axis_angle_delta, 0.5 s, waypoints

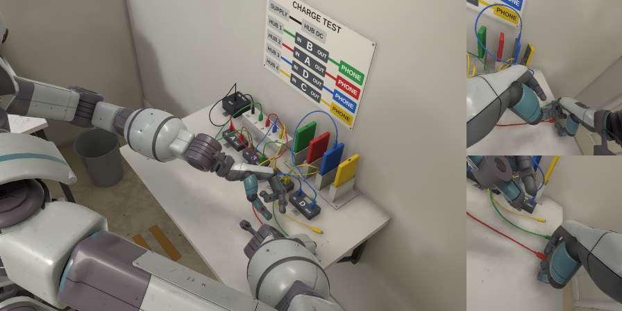R 561 -320 801, -1 0 -100, 99 -13 -1, 8, tips 24 38 133, 26 78 135, 9 54 93. L 579 -207 924, -13 -83 -55, -99 12 5, 12, tips 22 -36 153, 23 -80 155, 8 -55 93. Base. Camera 73 -696 1882, 41 55 -73, 80 -60 0

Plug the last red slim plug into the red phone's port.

right gripper: 0.0; thumb: 0.0 0.7 0.0; index: 0.1 -1.0 0.0; middle: 0.0 0.0 0.0
left gripper: 1.2; thumb: 0.0 0.1 0.0; index: 0.0 0.0 0.0; middle: 0.0 0.0 0.0
base: 0.0 0.0 0.0
